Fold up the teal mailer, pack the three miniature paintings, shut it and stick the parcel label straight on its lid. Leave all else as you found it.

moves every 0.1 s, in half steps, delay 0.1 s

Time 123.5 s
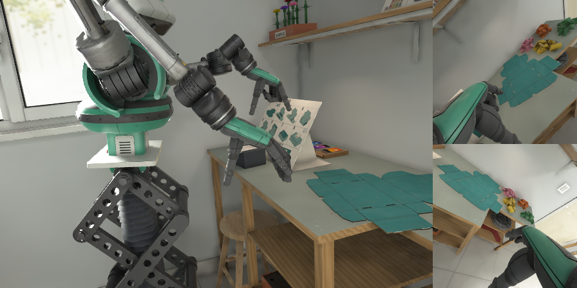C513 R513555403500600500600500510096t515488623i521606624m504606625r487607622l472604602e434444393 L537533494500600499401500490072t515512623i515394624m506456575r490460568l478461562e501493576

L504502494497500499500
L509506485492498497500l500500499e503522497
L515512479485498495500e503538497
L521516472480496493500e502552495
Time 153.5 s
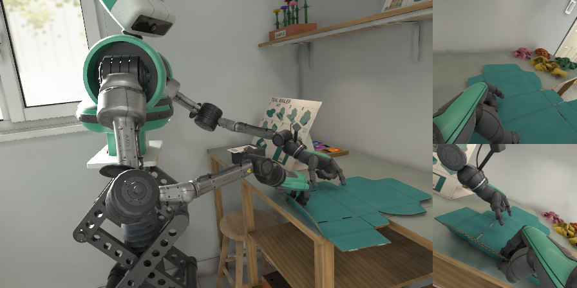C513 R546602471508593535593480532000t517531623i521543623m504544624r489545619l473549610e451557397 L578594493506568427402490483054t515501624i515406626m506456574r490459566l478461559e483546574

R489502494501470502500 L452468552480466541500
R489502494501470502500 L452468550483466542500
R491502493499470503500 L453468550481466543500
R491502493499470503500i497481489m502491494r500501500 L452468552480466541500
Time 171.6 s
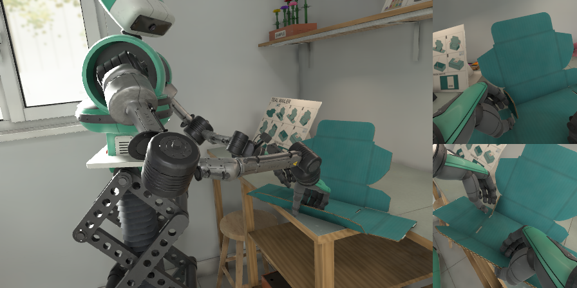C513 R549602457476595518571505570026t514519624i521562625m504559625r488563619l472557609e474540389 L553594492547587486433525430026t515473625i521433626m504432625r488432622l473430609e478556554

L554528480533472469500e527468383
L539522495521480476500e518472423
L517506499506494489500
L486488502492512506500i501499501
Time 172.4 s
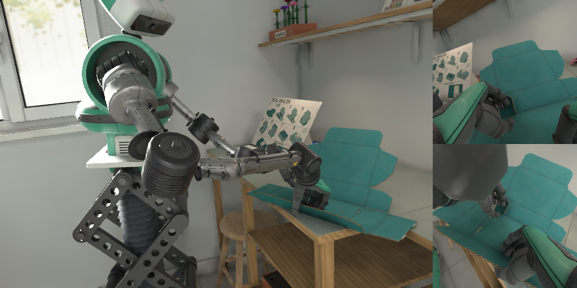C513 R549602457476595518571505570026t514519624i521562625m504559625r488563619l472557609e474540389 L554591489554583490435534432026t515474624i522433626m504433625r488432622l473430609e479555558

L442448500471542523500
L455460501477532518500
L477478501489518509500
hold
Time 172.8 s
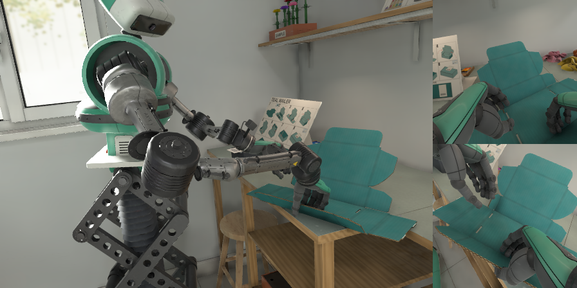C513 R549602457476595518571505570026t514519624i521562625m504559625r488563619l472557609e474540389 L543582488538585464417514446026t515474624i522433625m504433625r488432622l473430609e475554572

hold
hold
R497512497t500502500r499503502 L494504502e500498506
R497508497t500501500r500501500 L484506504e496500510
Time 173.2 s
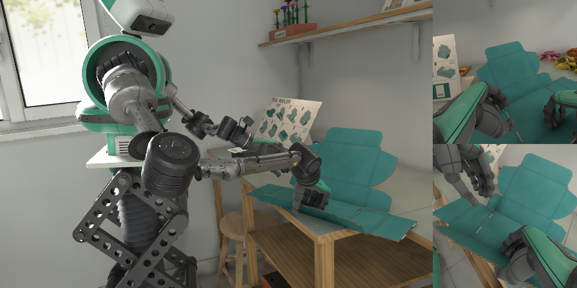C513 R549602457476595518571505570026t514519624i521562625m504559625r488563619l472557609e474540389 L543581488537585463416514447026t515474624i522433625m504433625r488432622l473430609e475554573

R497504497t500499500i500501500m500501500l500501500 L479508507e492502512
R497500499500500504500 L479508507
R497496499t500499500i500501500m500501500r500501500l500501500 L478508505
R497492499 L476506505
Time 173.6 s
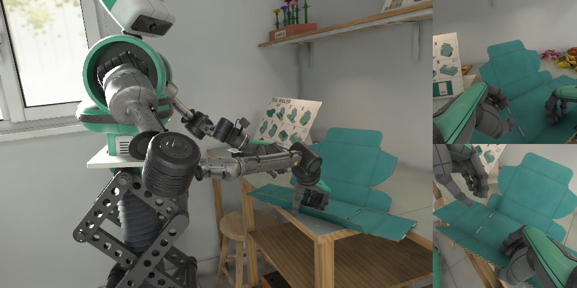C513 R549602457474595518571506570029t514518625i521563625m504560625r488564619l472558609e474540389 L539583489537585463416514447026t515474624i522433625m504433625r488432622l473430609e473555575

R501490497t500497500i500504500m500503500r500503500l500504500 L476506505
R506492493t501500500i500501500m500500499r500499500l500501500 L477506507
R517496484m500499500r500499500 L479508507
R525500477t501511499i500498500m500499500r499502502l501505500 L479508507
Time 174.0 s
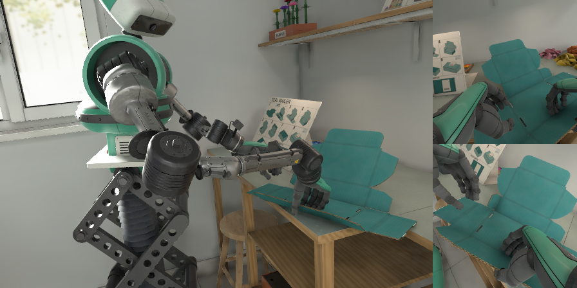C513 R549601456474595518571507570033t514516625i521565625m504562625r488565619l472560609e474540389 L534584490537585463416514447026t515474624i522433625m504433625r488432622l473430609e471556577

R528502473t502522496i500493498m500497499r499498502l501502500 L478508505500502500500
R527502471t503531492i500488496m500493497r499494502 L478508505
R525502477500496500500t503532489i499485494m500487494 L476506505
R524502484501492497500t503528488i499488495m500490496r501494498 L477506507
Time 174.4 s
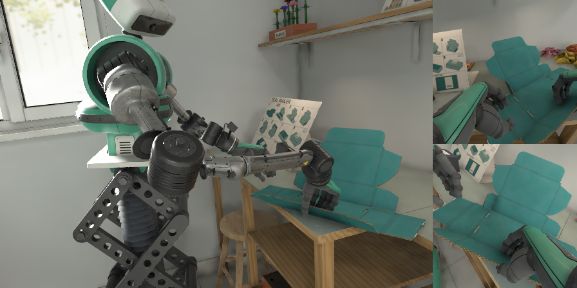C513 R554601451474595518571506570013t516532622i521558623m504563625r487564622l473562609e476540390 L530585491537585463416514448026t515474624i522433625m504433625r488432622l473430609e469556578

R518506497504484494500t502521491m501490496r501491497 L479506507e494498511
R515508505503480497500t503523489i500487495m501487495l500496500 L481508506
R510510509492480506500t503523489i500486495m501487496r500496499l500495500 L488506503
R507510506481486517500t502525488i499486495r500497499l500495500
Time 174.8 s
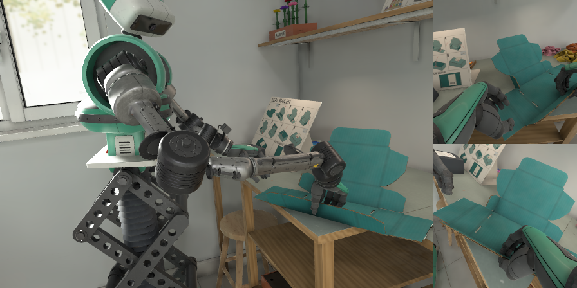C513 R558601450474595517563503578001t517539621i521553622m505557623r488556620l473559609e481541395 L525587493537585463416514448026t515474624i522433625m504433625r488432622l473430609e467556581

R502514504480492515500t502527487i498486495m500490497r500498499l500496500
R498520501t502528486l500497500
Ri500485494r500499500
hold
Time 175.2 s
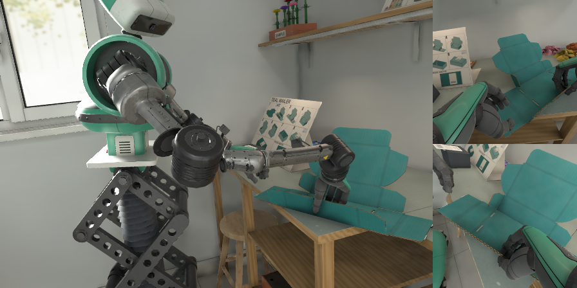C513 R559600451468594508559513580000t517538621i520552623m505554624r488554619l472554609e485540398 L525587493537585463416514448026t515474624i522433625m504433625r488432622l473430609e466556580

L502500499
hold
Rt500530484i492487493r500499500
hold
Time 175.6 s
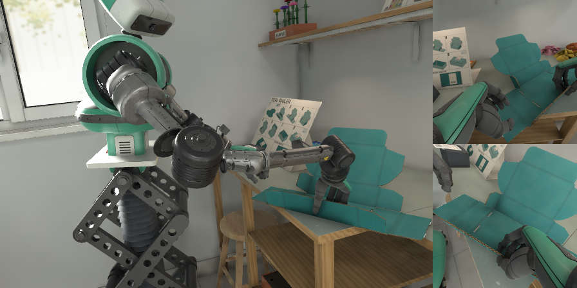C513 R559601450468594508559513580000t519538622i528551623m505553624r488553620l473554609e485540398 L525587493537585463416514448026t515474624i522433625m504433625r488432622l473430609e466556581

hold
R498516501
R501516502t502529485i494485492m500492496r500498500
R502516506
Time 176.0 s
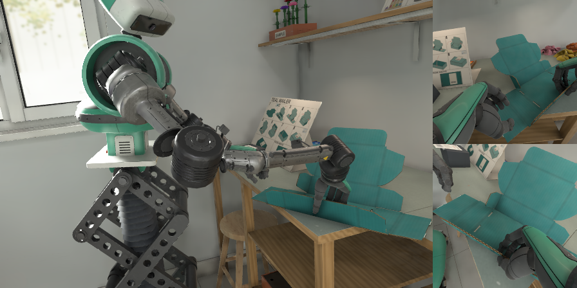C513 R559601451468594508559514580000t519538621i525552623m505553624r488553620l473554609e486540398 L525587493537585463416514448026t515474624i522433625m504433625r488432622l473430609e466556581

R504514505
R504514505i501488494r501498500
hold
hold
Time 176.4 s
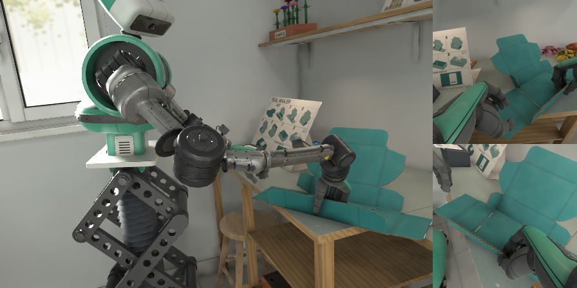C513 R560601451467594507558514580000t518538622i519551622m504552623r488551620l473554609e486540399 L525587493537585463416514448026t515474624i522433625m504433625r488432622l473430609e466556581

hold
L520502466500490500500
Rt500529485m501494498r500498499 L533508434500480500500
L519524421e520522401
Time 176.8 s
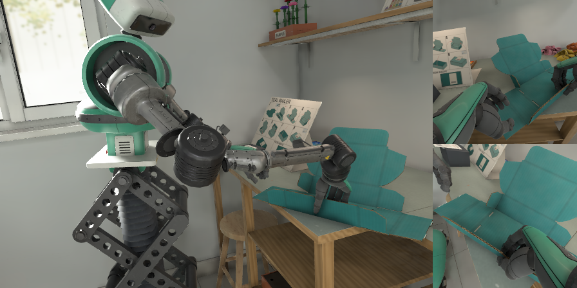C513 R560601451467594507558514580000t519538622i520551622m504552623r489551620l473554609e487540399 L526587491538585464417514446026t515474624i522433625m504433625r488432622l473430609e467557578

R498512501 L497540434501494502500e507514432
L507538449503506503500e511502454
L535524459504514505500
L556510479504516505500
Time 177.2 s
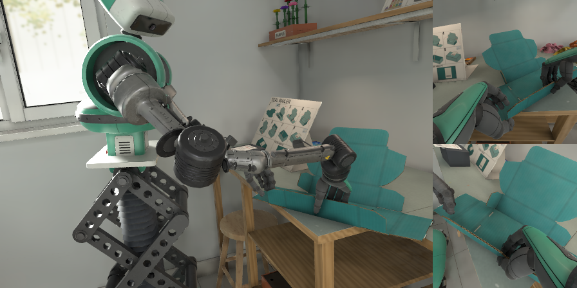C513 R560601451467594507558514580000t519538622i520551622m505552624r488551620l473554609e487540399 L528593477539586467420514442026t515474624i522433625m504433625r488432622l473430609e470560562

L557502502503512503500
L555496527
L554492541
L562492530497496503500t500499500e521482513
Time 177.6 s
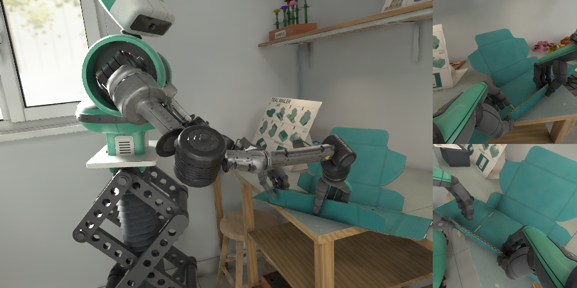C513 R560601451467594507558514580000t519539621i520551622m505552624r488551620l473554609e487540399 L540594478534588466415513449028t515476625i522433625m504433625r488432622l473430609e475557563

L570492506493492505500t500497500e528482484
L565494475492486506500t500495499
L552496453489482509500
Rt499529485m500494498 L530500438488480512500t502495499
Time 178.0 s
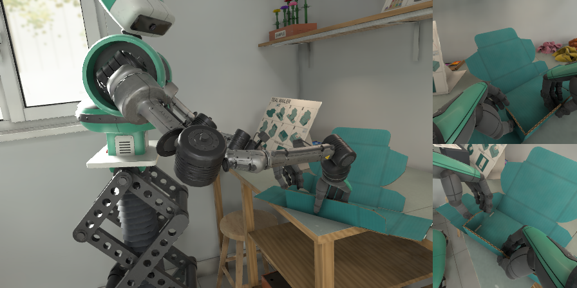C513 R560601451467594507558514580000t519539621i520552622m505552624r488551620l473554609e487540399 L552593477533587464418508443027t513475624i522433625m504433625r488432622l473430609e479554556

L510504435488480512500e514488425
L499506455490488508500e511488454
R497512499499500503500 Lt502501501
R498512501 Lt502504501
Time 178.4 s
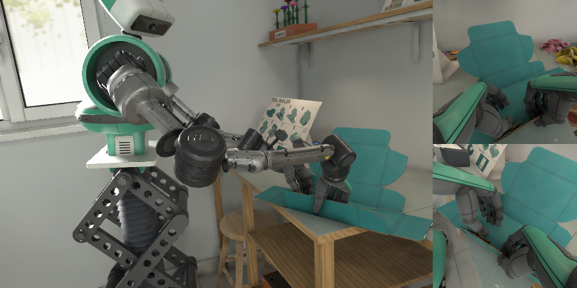C513 R560601451468594507558514580000t519538622i520551622m505553624r488551620l473554609e486540399 L555593467531587461425498434020t514468623i522433625m504433625r488432622l473430609e481552546

Lt502506501
Lt502506501
L498502496t501507501
R498510501t498529484i499488495 L492490508502502495500t501508502
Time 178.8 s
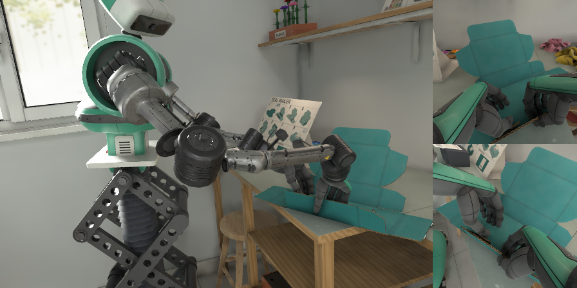C513 R560601451467594507558514580000t519538622i520551622m505553624r488551620l473554609e486540399 L555593468531587461425498434022t515469624i522433625m504433625r488432622l473430609e481552546

R498508501 L480470525504508490500t501508502
R498504501 L470454543506512484500t501508501
R497500499 L469446550506514482500t500504500
R491498504498502501500t499528485i502486494m500493496e496492491 L473452550505514485500e495496576
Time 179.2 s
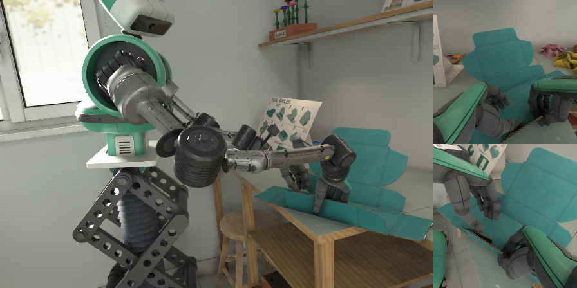C513 R560601452467594507558514580000t517539621i518552623m505553625r488551620l473554609e486540399 L551587473536585461421505439030t516477625i522433625m504433625r488432622l473430609e480554557

R476500514498508501500 L476464547503514492500t499497499e494492570
R462500522499512503500 L478472546503514497500t499496499e494490563
R455502527499514503500t498525488i498489495m500494497 L477474544504512500500e490492560
R457500527500514500500t499528485i498487494m500493497 L478474546504512500500t499498500e491488558
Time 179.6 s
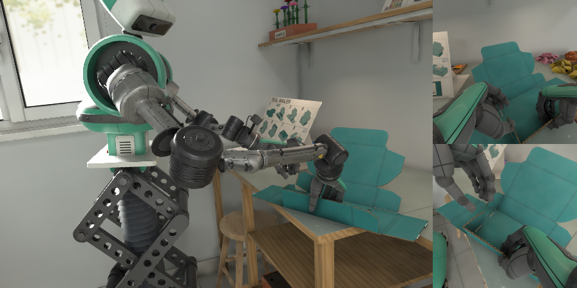C513 R555601454467594509563515577000t517539621i522552623m505553624r488551620l473554609e482540394 L546579482537584460416511446028t515475624i522433625m504433625r488432622l473430609e479552570

R459500526500512500500t498522490i499490496m500495498 L479476543504512500500
R459500526499512503500t498520491i499491496m500496498r500498499 L479476543504514498500t500499500
R458500528499512503500t498523489i498490495m500495497 L479474543504514498500
R466504523501510502500 L482480535504510500500
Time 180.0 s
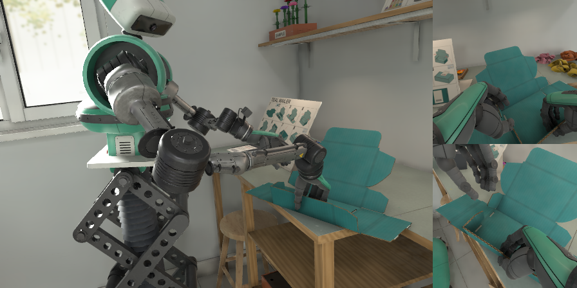C513 R547600460468594512569515570000t517539622i521553623m505553625r488551620l473554609e477539390 L542574491534585459412513454026t515474624i522433625m504433625r488432622l473430609e476549581

R481508512t498518492i499492496m500496498r500499499 L491490519
R496510502 L497498503500502500500
R499514498499500503500t498520491i499491496
Rt499523489i500489496m500495498
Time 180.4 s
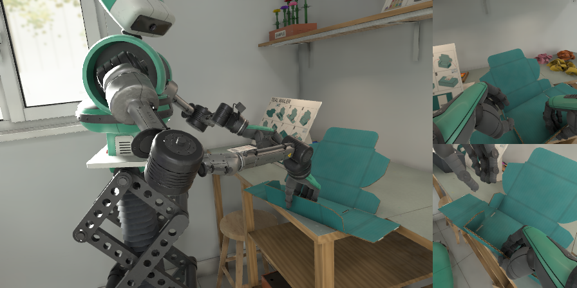C513 R543601462469594514572514568000t517539622i520553623m504553624r488551620l473554609e475539389 L540572494533585459410514458026t515474624i522433625m504433625r488432622l473430609e475548584

R499514498t500527486i500487494m500494497
Rt500528485i500486494m500493497
Rt500531484i499484493m500491497l500498500
Rl500497500
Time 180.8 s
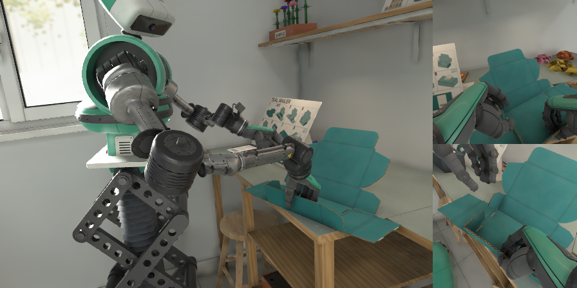C513 R543601462469594514572514568000t517539622i523552623m504553624r488551620l472554609e475540390 L540572494533585459410514458026t515474624i522433625m504433625r488432622l473430609e475548584

L509496501503498501500t500502500i499498500m500498500r500497500l500498500
R497512499495498504500i493486493 L539470499514494507500
R497512499494498507500 L575440497525488513500t500503500i500498500m500498500l500498500e574460439
R500514500495498509500i495484493 L595422495532484519500t500503500i500497500m500497500r500497500l500497500e592442419
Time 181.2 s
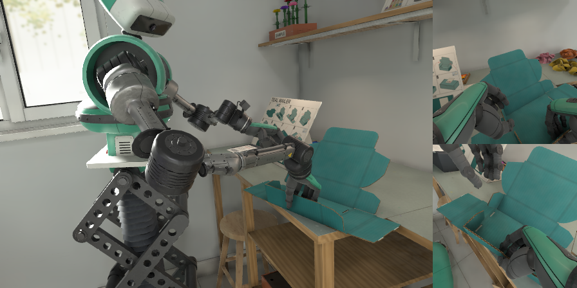C513 R543601463469594512572515568000t517539622i521553624m503553625r488551620l472551609e476540390 L544569495531588465411514456029t515475624i521431625m504431625r488430622l473428609e477548582

R502514499495500509500t501530484i501482492m502490495 L599422494534482520500r500498500e586430410
R499514498495500509500 L595422495534484519500t500504500i500496500m500496500r500496500l500496500e576424406
R498512501495498509500 L595420495534484519500t500502500i500498500m500498500r500498500l500498500e566414403
R498512501495498509500i497484492m500492496 L594422498532484519500t500504500i500496500m500496500r500496500l500496500e556402401
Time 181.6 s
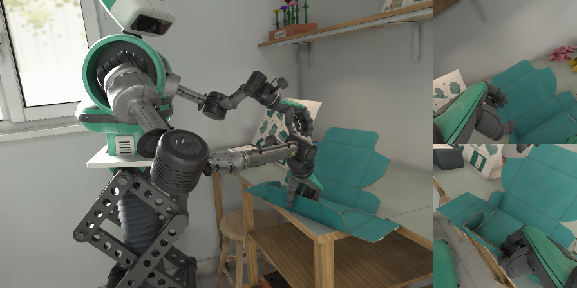C513 R544601462465593510572520567000t518539622i523552624m505552625r488551620l472551609e477540391 L563554495521597489415513449037t515479624i521427626m504427625r487426622l473425609e494535565

R498512501493498509500 L594430498531484517500e545384405
R498512501493500509500 L589466517521490509500e530398447
R499514498495500509500t500530484i502482491m501491496 L583506539510494502500e514430488
R499514498495500509500 L581534555e508454508
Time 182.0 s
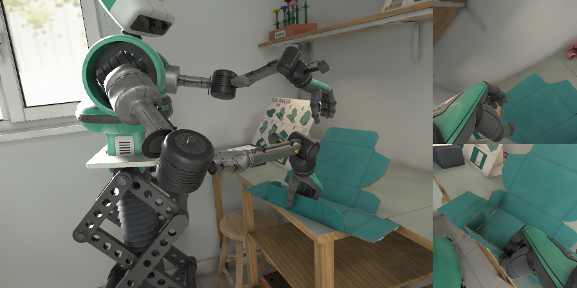C513 R544601463460591508570525567000t517539622i517552624m504552625r488551620l472551609e480540394 L582544498510599508418513444043t515482624i521424626m504424625r487423622l473421609e504511547

R499514498492500508500 L577540555e504464505
R499514498492500508500 L572544548e502474495
R499514498495498509500 L560548540e500492485
R499514498495498509500 L535556522e495512489
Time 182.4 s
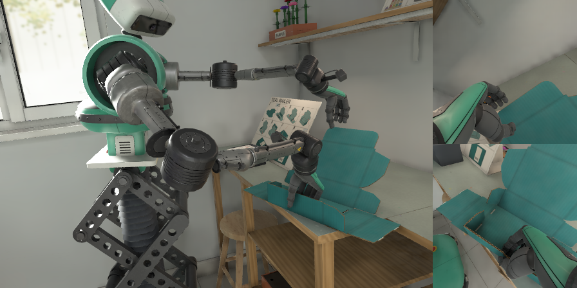C513 R544601463457590505569530566000t517539622i519552624m505552625r488551620l472551609e482540395 L596552508510599508419513443043t515482624i521424626m504424625r487423622l473421609e505505545

R499512498495500509500 L509562505
R499512498493500509500 L486556488
L475538480
R497512499496498506500 L467510477
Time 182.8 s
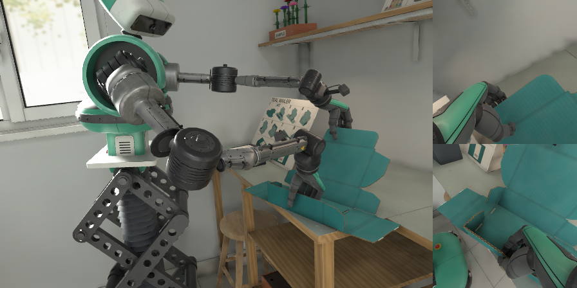C513 R545601463453588502568535565000t517539622i519552624m505553625r488551620l472551609e484540397 L594562507511599508419514444043t515482624i521424626m504424625r487423622l473421609e504510545

L463486474
L461472473
Rm500491496r500500501 L457472470
L455478469
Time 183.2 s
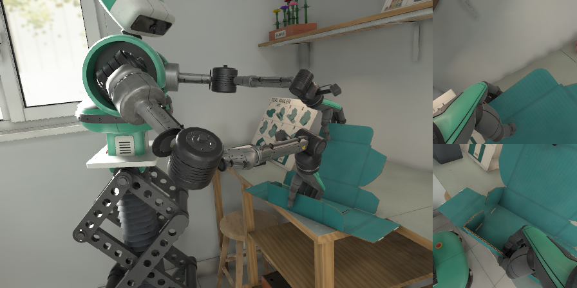C513 R545601463452588502568535565000t517539622i519552624m505553625r488551620l472551609e484540397 L587559502512599508419514444043t515482624i521424626m504424625r487423622l473421609e504510548

L451486466e502492504
Rr500498500 L450490462
L450488462
L450488462
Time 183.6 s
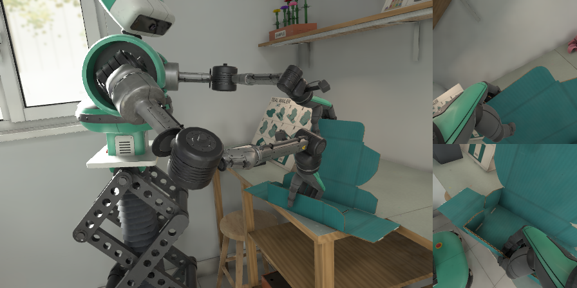C513 R544601463452588502568535565000t517539622i519552624m505552625r488551621l472551609e484540397 L576555494512599508419514444043t515482624i521424626m504424625r487423622l473421609e505508549

L448488463
L448490463
L450490462e501484487
R498512496497500503500 L451488464e503474486
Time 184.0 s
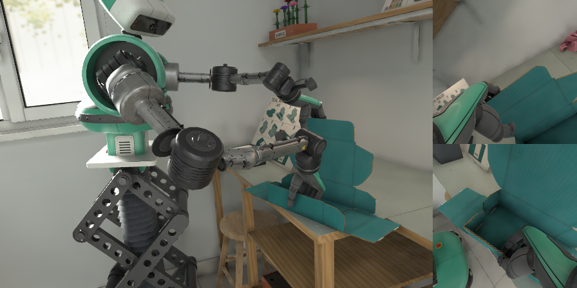C513 R545601463452588502567535565000t517539622i519552624m505552625r488551621l472551609e484540397 L565553487512599508419514444043t515482624i521424626m504424625r487423622l473421609e505508547

L451486464e501478482
L448488463e499492481
Rt499531484r500497499 L452488463e498496479
L469494476
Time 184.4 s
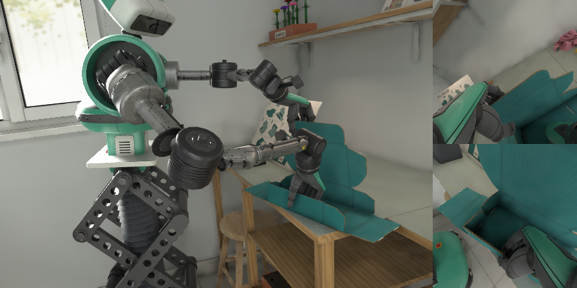C513 R545601463452588502568535565000t517538622i519552624m505552625r488550621l472551609e484540397 L555550480512599508419514443044t515482624i521423626m504423626r487423622l473421609e505505544

hold
hold
hold
R497512497 L523488514e502476510
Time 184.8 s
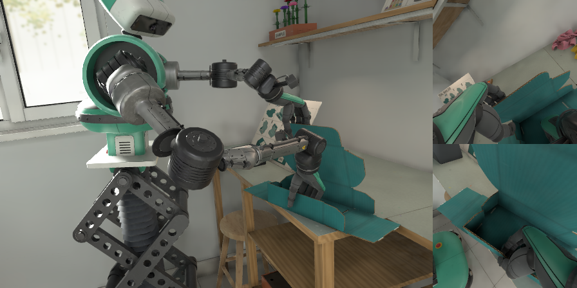C513 R545601463452588502568535565000t517538622i519552624m505552625r487550621l472551609e484540397 L553550479511599508419514443044t515482624i521423626m504423626r487423622l473421609e505505543

L544478527e503462518
L557466537m500502499
L551464535i500501500
L535452533497500499500m500501500
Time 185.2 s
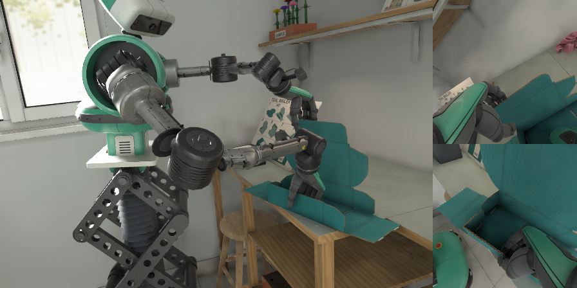C513 R545601463453588502568535565000t517538622i519552624m505552625r487550621l472551609e484540397 L561545484511599508419514444043t515482624i521424626m504424625r487423622l473421609e505500546

L510454528492502497500t500498500i500503500m500502500r500503500l500502500
L462484529481502491500t501494499m500501500l500503500
L422522532472504485500t500498500m500502500l500502500e493528603
L397546534467504483500t500496500i500503500r500503500l500503500e484542613
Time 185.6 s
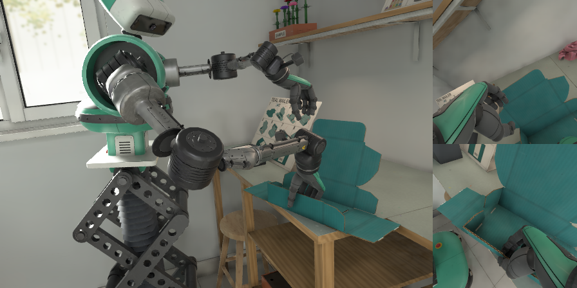C513 R545601463453588502568535565000t517538622i519552624m505552625r487550621l472551609e484540397 L557540490517598496418512443037t515479624i521427626m504426625r488426622l473424609e505499560

L393550534465504484500t501486497i500509498m500504499r500504500l500505500e475548606
L395554533465504484500t500497500i500504500m500504500r500504500e467552598
L402558534465506484500t500496500i500503500m500502500r500503500e458552593
L414574538467508479500t501489498i500507499m500504500e449554592
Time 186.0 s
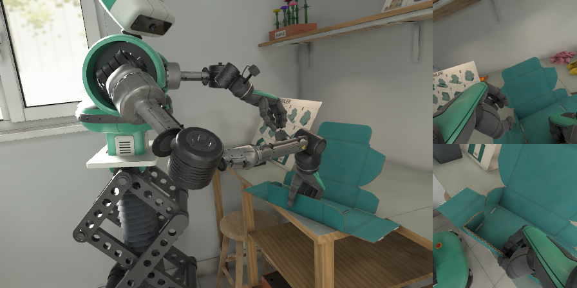C513 R545601463453588502568535565000t517538622i519552624m505552625r487550621l472551609e484540397 L539548495527593475418509444026t516472623i521432625m504430625r488430622l473428609e501506576

L427588543470512474500t500503501i500499500m500499500r500501500l500501500e436556591
L433598543473514470500t499500500i500501500m500501500e429554586
L436598544473514470500t499508502i500497501m500501501r500501500l500502500e424552577
L437596541472514468500e411560572
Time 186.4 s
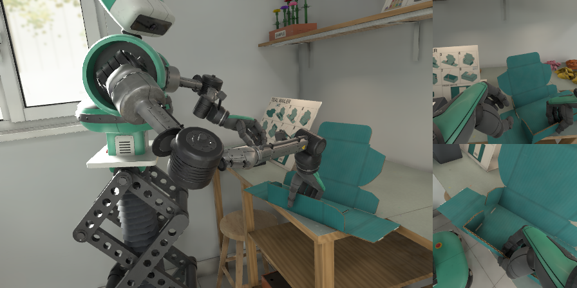C513 R545601463453588502568535565000t517538622i519552624m505552625r487550621l472551609e484540397 L523567504542577453415515449023t515471624i521434625m504431625r488431622l473429609e485520597

L443590539473514470500e397566564
L461558525483510481500t500501500i500499500e424546540
L483524511
hold
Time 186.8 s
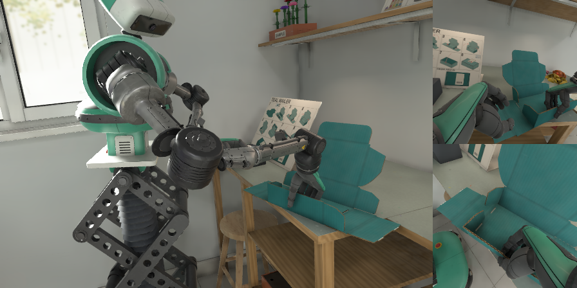C513 R545601463453588502568535565000t516538622i519552624m505552625r487550621l472551609e484540397 L515579509548564441414521452026t515474624i521433625m504432626r488432622l473430609e471528605

Rm500492496r501496498
hold
hold
hold
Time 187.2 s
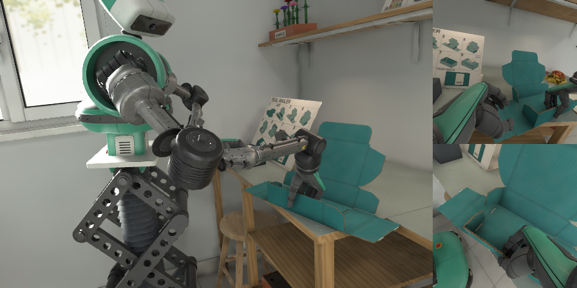C513 R544601463453588502568535565000t516538622i519552624m504552625r487550621l472551609e484540397 L515579509549564441415521452026t515474624i521433625m504432626r488432622l473430609e471529606

L503500501
hold
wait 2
L490528517499500498500e467516514
L477558533e440526523
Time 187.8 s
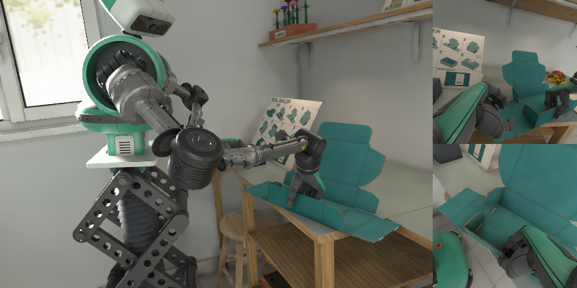C513 R545601463452588502568535565000t516538622i519552624m504552625r487550621l472551609e484540397 L515580510549564441415521452026t515474624i521433625m504432626r488432622l473430609e469529607

L467580542e433530521
L471580536
L473584529
L476580521e470530495
